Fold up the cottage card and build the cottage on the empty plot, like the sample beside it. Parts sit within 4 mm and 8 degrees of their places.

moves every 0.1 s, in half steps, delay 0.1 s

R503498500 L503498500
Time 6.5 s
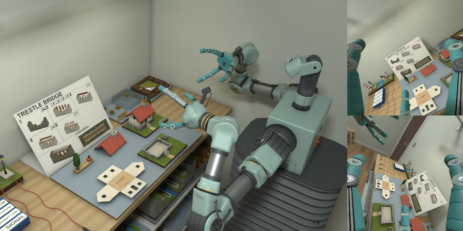C535 R546669573422507438437495578142t500418647i571541647m429541647e598723647 L508668507430507571571500570142t500582647i571459647m429459647e538719425

B501503500
B503511500
B506523500
L498500494 B510536500
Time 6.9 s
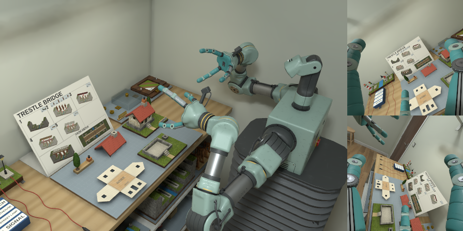C535 R544669572422507438438495578142t500418647i571541647m429541647e595723644 L507667506430507571571501570142t500582647i571459647m429459647e535719422

B513547500
B515555500
R498498494 B517560500
B518563500
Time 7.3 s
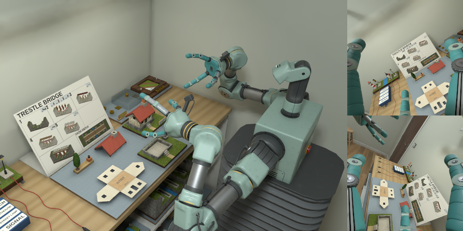C535 R526669556422507438437495578142t500418647i571541647m429541647e579723630 L489668490430507571571500570142t500582647i571459647m429459647e519719408

B518564500
B517562500
R506496501 B516558500
B514551500
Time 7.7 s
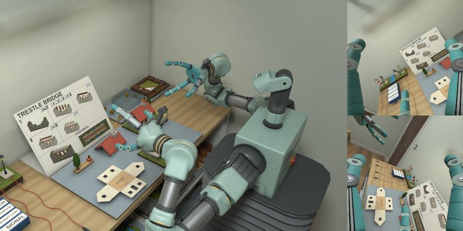C535 R509669541422507438437495578142t500418647i571541647m429541647e564723617 L472668475430507571571500570142t500582647i571459647m429459647e504719395

B511542500
B508531500
B505519500
hold
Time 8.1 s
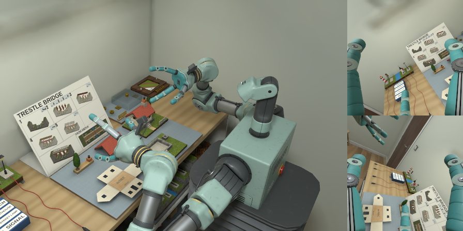C535 R497669529422507438438495578142t500418647i571541647m429541647e550723604 L459668463430507571571500570142t500582647i571459647m429459647e489718381

hold
hold
hold
hold
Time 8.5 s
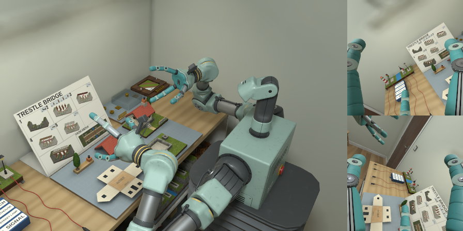C535 R498669531422507438438495578142t500418647i571541647m429541647e550723604 L461667464430507571571501570142t500582647i571459647m429459647e489718381

L497500495
hold
hold
hold
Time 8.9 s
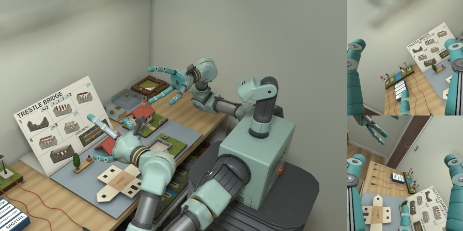C535 R497669529422507438437495578142t500418647i571541647m429541647e549723603 L459668463430507571571500570142t500582647i571459647m429459647e489719381

hold
hold
hold
hold
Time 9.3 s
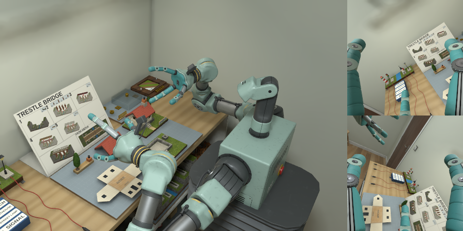C535 R497669530422507438438495578142t500418647i571541647m429541647e549723603 L460668463430507571571500570142t500582647i571459647m429459647e489719381

L502502503499500498500
L502510510499502496500
L499522520498506490500
L496536530496508483500e489510512
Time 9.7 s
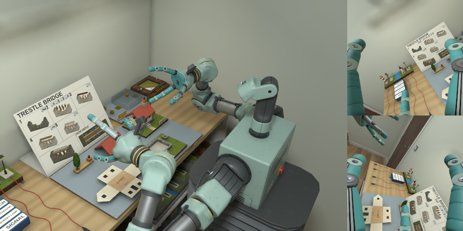C535 R497669530422507438437495578142t500418647i571541647m429541647e549723603 L459670465431509572572499569142t500582647i571459647m429459647e489719381

L493548539494510477500e484510519
L495562548493512473500e482516523
L496574557490516468500e482516523
L502586562487518465500e481518525
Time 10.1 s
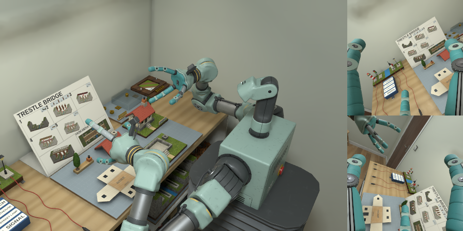C535 R497669530422507438438495578142t500418647i571541647m429541647e549723603 L458681473439523576576490564142t500582647i571459647m429459647e486721385

L508594567485518462500e476518532
L518600571484520460500e475520535
L524606572483520458500e477520536
L532608570482520457500e477518536
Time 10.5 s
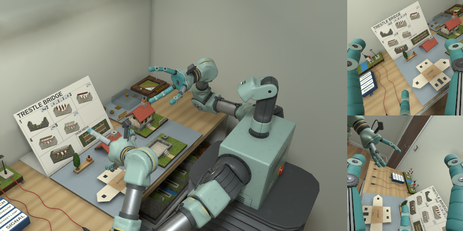C535 R497669530422507438438495578142t500418647i571541647m429541647e549723603 L460697483454540579579478557142t500582647i571459647m429459647e483723389

L540610567480520458500e478516538
L547606563478520459500e476516542
L551602555476520463500e477514541
L555598547476518463500e478512542
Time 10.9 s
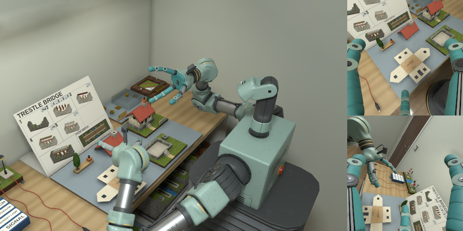C535 R497669530422507438438495578142t500418647i571541647m429541647e549723603 L468719496479561576578463551142t500582647i571459647m429459647e478727397

L557590538476516466500e479510537
L555582532476514470500e481508535
L552570525478514476500e483506532
L544558518481512479500e487506526
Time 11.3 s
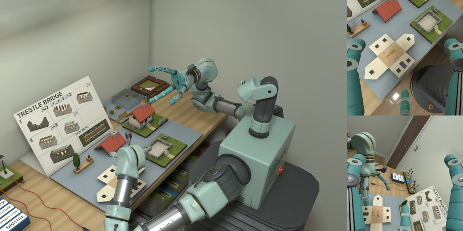C535 R497669530422507438438495578142t500418647i571541647m429541647e549723603 L478735502499573568575456549142t500582647i571459647m429459647e475728403

L538546512486508483500e491504521
L530534508488506486500e492502516
L522522504491504491500
L513510501
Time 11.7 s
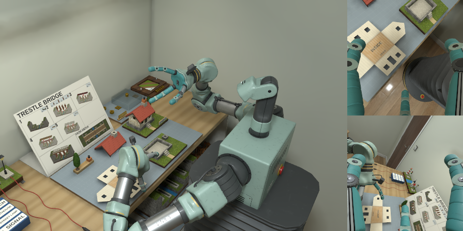C535 R497669530422507438438495578142t500418647i571541647m429541647e549723603 L483743504509578562573453550142t500582647i571459647m429459647e473729406

L506502501
hold
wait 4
L506494501
hold
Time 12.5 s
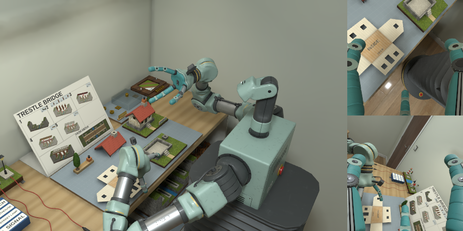C535 R497669530422507438437495578142t500418647i571541647m429541647e549723603 L484743504509579561573453550142t500582647i571459647m429459647e473729406

hold
hold
R503498500 Lt500499500i499501500m501500500
R497504502498504497500 L503500500t500491500i492505500m508505500
R487512506495508493500 Lt500488500i490506500m510506500
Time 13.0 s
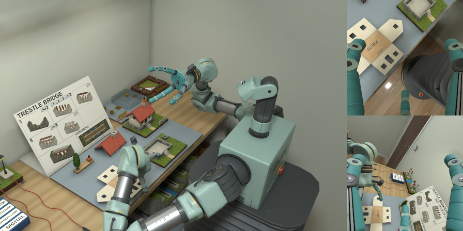C535 R497669530422507438438495578142t500418647i571541647m429541647e549723603 L484743504509579561573453550142t500581647i570460647m430459647e473729406

R474526508489516488500 L502504499t500489500i490506500m510506500
R464536511486522483500 L503504498t500492500i491505500m509505500
R455546512482528478500 L503506498t500494500i490505500m510506500
R450552516480530475500 L503506498t500495500i490505500m510506500
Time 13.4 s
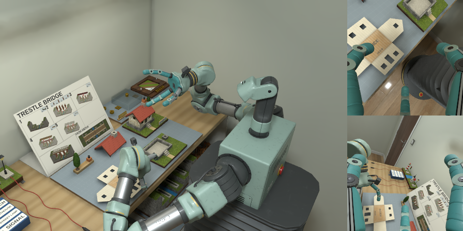C535 R491674531417510445446505584142t500418647i571541647m429541647e549725603 L484744504509579561573453550118t500567647i558467647m442467647e473729406

R448556517480532475500 L502508499t500495500i490505500m510505500
R449558519480532475500e489524478 L503510500t500493500i490506500m510506500
R451560517480532475500e494512487 L503512500t500492500i490506500m510506500
R453562516479532473500e510474517 L504512499t500492500i490506500m510506500
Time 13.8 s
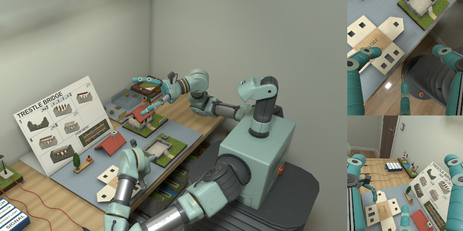C535 R480686535409519462467525591142t500418647i571541647m429541647e547729599 L484746504509579561573453550091t500559647i544474647m456475647e474730405

R455562517479532473500e532416559 L503514498t500492500i490506500m510506500
R458560517480532475500e540366570 L502514499t500491500i490506500m510506500
R461564518479532473500e535342556 L503516500t500491500i490506500m511506500
R463564517479532473500e520348528 L502518499t500489500i489506500m511506500e508512497
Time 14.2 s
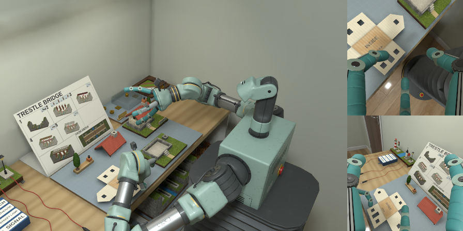C535 R473696538407528475487538592142t500418647i571541647m429541647e551717607 L484749503509579561573453550070t500550647i534480647m466480647e475731404

R464566518479534473500e502376503 L503520498t500488500i489507500m511506500e507512495
R467570516479534473500e485424486 L503524498t500488500i495503500m505503500
R468568513478532472500e470466472 L502520499t500487500i495503500m505503500
R471568511478532472500 L502520499t500487500
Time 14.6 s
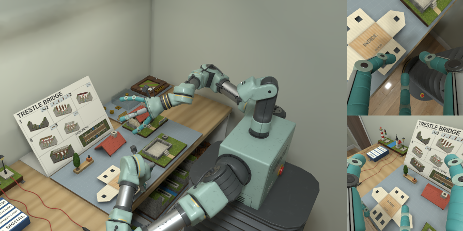C535 R465710541410542491515551585142t500418647i571541647m429541647e551693608 L484753503509579561573453550043t500534647i524486647m476486647e477733402

R473570510479532473500 L503520500t500496499i493504498m507504498
R474568508479532473500 L504518502t500488495i482510492m518510492
R476568507480532475500e463516465 L504516502t500497500i499500500m500500499
R477568506479532473500e466500465 L503516500t500498501i504498502m496498502
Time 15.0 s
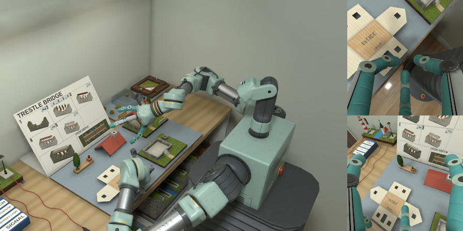C535 R460723543417556501540556572142t500418647i571541647m429541647e545696602 L484757503509579561573453550017t500522644i512493643m488493643e478735401

R481568504480532475500e467486464 L503514500m491495504
R482566503479532473500e466494463 L501512502
R486568500479532473500e465506461 L504514502i502499500
R487570499479532473500e469506463 L504512502
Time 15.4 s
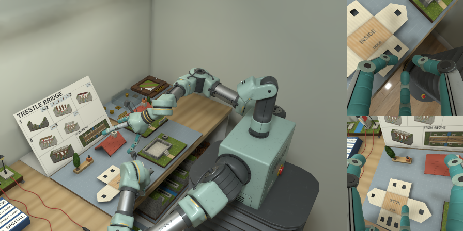C535 R457735544427568508559557557142t500418647i571541647m429541647e540694598 L484760503509579561573453550031t500524647i520488647m480488647e479735401

R488568496480532475500 L502508503
R489568495480532475500 L504508502
R493560493481530477500 L502504503
R497554492482526478500 L504504502
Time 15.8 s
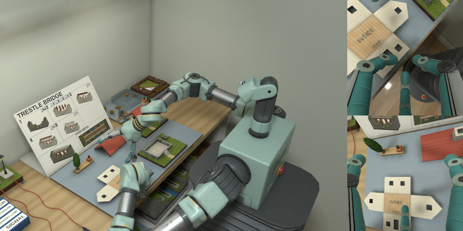C535 R454749543443581512579551535142t500418647i571541647m429541647e534698589 L484762503509579561573453550032t500524647i521488647m480488647e479737401

R501542492486520483500 L505504504
R504530495491514487500 L504502502
R503514498495508493500 L504500502
hold
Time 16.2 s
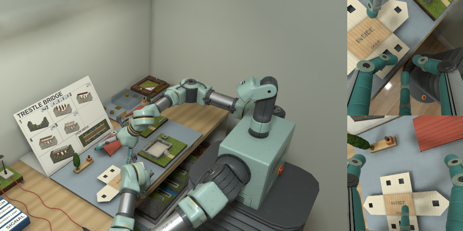C535 R454756542452587512586545523142t500418647i571541647m429541647e531702586 L484763504509579561573453550032t500524647i521488647m480488647e480738401

hold
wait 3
R503494500
R504494499
hold
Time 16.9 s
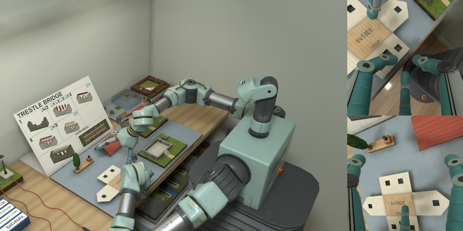C535 R454756542452587512586545522142t500418647i571541647m429541647e531702586 L484763504509579561573453550032t500524647i521488647m480488647e480738401

hold
R504496502
hold
hold
R502510499 L500506503
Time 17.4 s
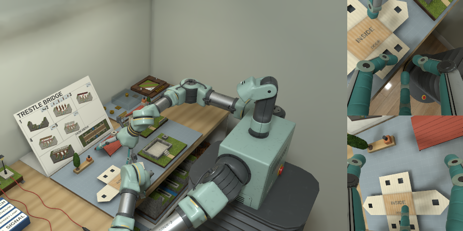C535 R454756542452587512586545522142t500418647i571541647m429541647e532701586 L484763504509579561573453550032t500524647i521488647m480488647e480738401

R500524500 L495518503
R499536498 L490530507
R500538500 L486536508
R500532500500500503500 L487532509
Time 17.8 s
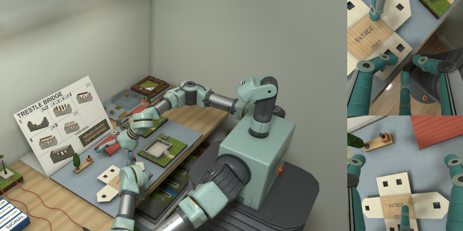C535 R454760542452587512586545522142t500418647i571541647m429541647e531704586 L483767505509579561573453550032t500524647i521488647m480488647e480739401

R503526500 L489526508498500501500
R503514500 L493514507
L493506507
L492496506
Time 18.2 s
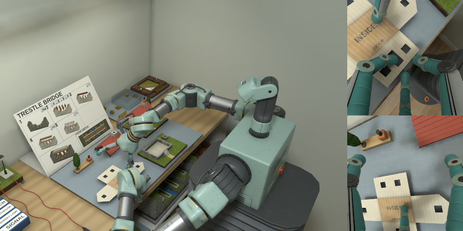C535 R454763542451587511586546522142t500418647i571541647m429539647e532707586 L481771506509579560573453550032t500524647i521488647m480488647e481741402

Rm501504500 L490490507
L489482508
Rm501505500 L488476511
L486468512
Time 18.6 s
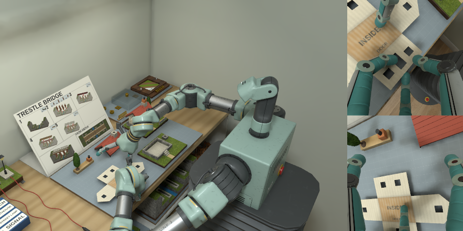C535 R454763541452587510586545522142t500418647i571541647m428538647e532707586 L479770507509579560573453550033t500524647i521488647m478488647e480741404

L485462513
Rm501506499 L479456515m502500499
L472452520
Rm501507499 L464454525m503500499
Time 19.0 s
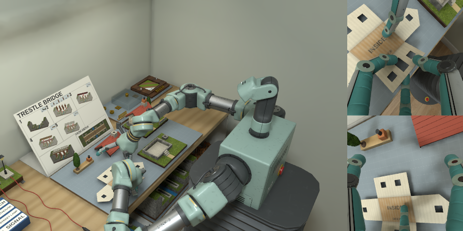C535 R454763542452587510586546521142t500418647i571541647m428539647e532708586 L474763510509579560573453550033t500524647i521488647m478488647e476738408

L462462529
L462474527
Rm502507499 L467484523
L480490514m503500499
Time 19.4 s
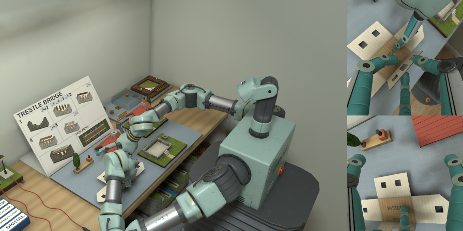C535 R454763542452587510586546521142t500418647i571541647m428540647e532708586 L468758514509579560573453550033t500524647i521488647m479488647e473736413

Rm502507498
Rm502508498 L500496503
hold
Rm502508499 Lm502501500
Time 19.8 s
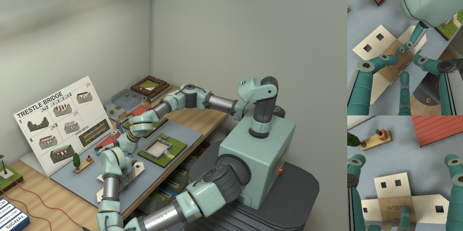C535 R454763541452587510586546521142t500418647i571541647m429540646e532708586 L466757515509579560573453550032t500524647i521488647m480488646e472735415

hold
Lm501501500
hold
Rm502508500 L499498496499500498500
L491498484497498495500
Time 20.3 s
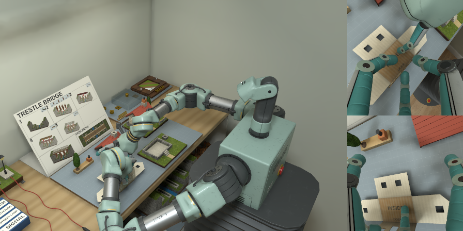C535 R454763541451587510586546521142t500418647i571541647m429540646e532708586 L466757515509579560573453550031t500524647i521488647m480488647e472735415

L475500468491496491500m500500499
L459504453486492488500
L447510439482490485500m500499500
L441518434480490482500
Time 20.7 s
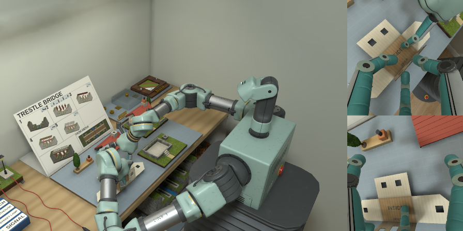C535 R454763541451587510586546521142t500418647i571541647m429540647e532708586 L461758509512582556568452555031t500524647i521488647m480489646e472732411

Rm502509499 L436526433479488481500
L435534436478488479500m499500500e496486501
Rm501509498 L438540443477488482500
L445550453478490483500
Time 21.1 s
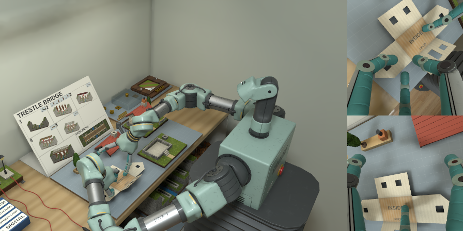C535 R454763541451587510586546521142t500418647i571541647m429541647e532708586 L452762498518586548560452564032t500524647i521488647m480488646e472729409

L461550469482492485500
L480546485486494488500
L494530499491496491500
L505516507497498495500
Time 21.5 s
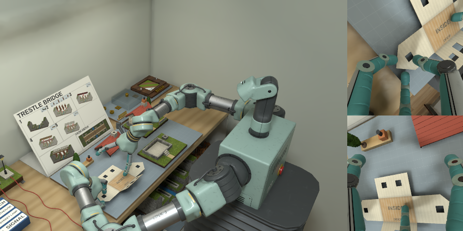C535 R453763541451587510586546521142t500418647i571541647m429541647e532707586 L443772491525589539551454573032t500524647i521488647m479488646e470729413

L507502510505498497500
L509498509509500496500
L510494510515500490500
L509490509520500486500m500499501
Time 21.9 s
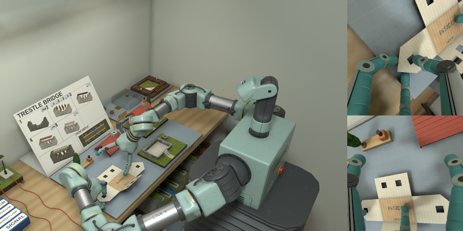C535 R454763541451587510586546521142t500418647i571541647m429541647e532707586 L444773493527587541549451572032t500524647i520488646m479488646e471730413

Rm501508498 L509484513521500485500
L509478513521500488500
L513472518516500491500
L518466522m500501500
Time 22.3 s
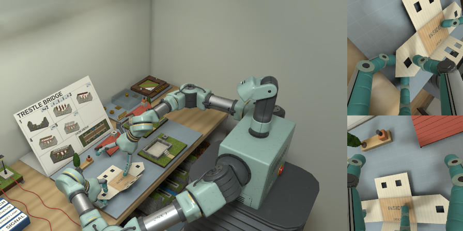C535 R453763541451587510586546521142t500418647i571541647m429541646e532707586 L446771495534578552544438565033t500524647i521488646m479487647e472732412

L524458530502500499500
L528454539497500502500
L532456546492500506500
L537464552487500509500
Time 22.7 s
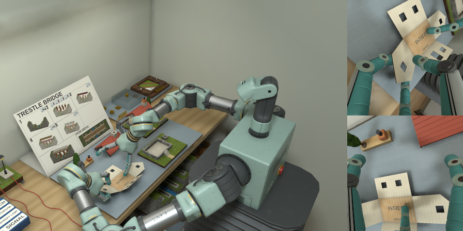C535 R454763541451587510586546521142t500418647i571541647m429541646e532707586 L449765499535577553543436564033t500524647i521488646m479488647e471732413

L536472551485500510500
L533482547485500510500
L527490535489500505500
hold
